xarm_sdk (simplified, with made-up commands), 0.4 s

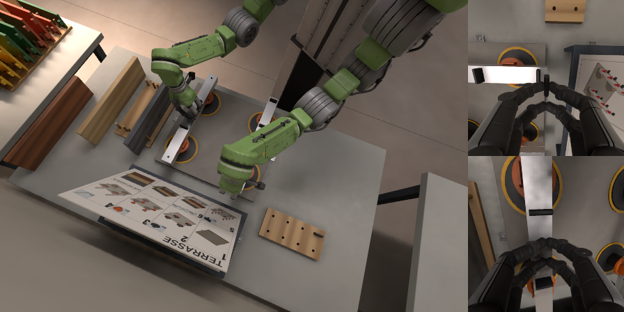R 455 -122 921, -10 18 -98, -49 85 21, 0, tips 19 -5 146, 18 7 147, -18 6 146, -18 -6 146. L 512 206 969, -1 1 -100, 87 50 0, 2, tips 19 9 146, 18 -8 146, -18 -4 146, -18 6 145. Base. Camera 634 304 1691, -25 -23 -94, -79 61 6
right.set_servo_cartesian([455.0, -122.4, 921.0, 168.1, -0.1, -150.2])
right.set_gripper_position(0)
right.move_thumb(18.7, -5.5, 145.9)
right.move_index(18.4, 6.7, 146.7)
right.move_middle(-18.4, 6.4, 146.0)
right.move_ring(-18.4, -6.3, 146.1)
left.set_servo_cartesian([512.1, 206.4, 968.8, -179.9, -0.5, 119.7])
left.set_gripper_position(11)
left.move_thumb(18.6, 9.2, 146.2)
left.move_index(18.4, -8.4, 146.3)
left.move_middle(-18.4, -3.8, 145.6)
left.move_ring(-18.4, 5.6, 145.3)
base.move(0.0, 0.0, 0.0)

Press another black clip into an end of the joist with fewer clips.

right.set_servo_cartesian([455.9, -125.8, 911.0, 168.1, 0.0, -150.4])
right.set_gripper_position(3)
right.move_thumb(18.7, 16.4, 131.9)
right.move_index(18.4, -26.8, 123.6)
right.move_middle(-18.4, -26.1, 124.0)
right.move_ring(-18.4, 25.6, 124.5)
left.set_servo_cartesian([558.5, 113.8, 966.9, -180.0, 0.0, 119.7])
left.set_gripper_position(0)
left.move_thumb(18.6, -15.9, 131.5)
left.move_index(18.4, 28.7, 121.6)
left.move_middle(-18.4, 30.3, 121.2)
left.move_ring(-18.4, -27.6, 122.2)
base.move(0.0, -0.2, 0.0)
